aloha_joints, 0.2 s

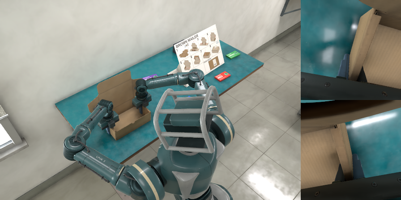R joints 100 29 -104 89 99 -82 57, 500 -125 19, 0 -1 -100, 1 -100 1, 10. L joints 103 27 -107 89 102 -79 59, 494 111 18, 0 0 -100, 0 -100 0, 9. Torso joints 247. Base. Camera -300 463 1128, 54 -44 -71, -63 -78 0
[1.795, 0.474, -1.875, 1.560, 1.778, -1.383, 1.033, 0.09, 1.752, 0.513, -1.815, 1.549, 1.736, -1.429, 0.997, 0.09, 0.247, 0.000, 0.000, 0.000]

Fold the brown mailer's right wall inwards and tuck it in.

[1.794, 0.473, -1.875, 1.558, 1.776, -1.382, 1.037, 0.06, 1.751, 0.512, -1.813, 1.548, 1.734, -1.429, 0.992, 0.06, 0.247, 0.000, 0.000, 0.000]
